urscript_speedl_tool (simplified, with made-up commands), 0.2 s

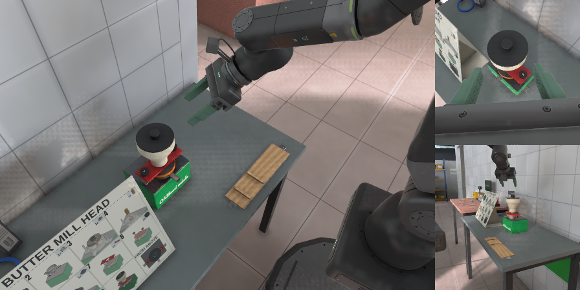R -43 547 544, -72 68 -11, -15 0 99, 70. Base. Camera 868, 2 78 62, 100 -3 0

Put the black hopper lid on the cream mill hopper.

speedl(in_tool([-0.015, -0.003, -0.077, 0.00, 0.00, 0.00]), a=5)
rq_move(94)
set_base([0.000, 0.000, 0.00])
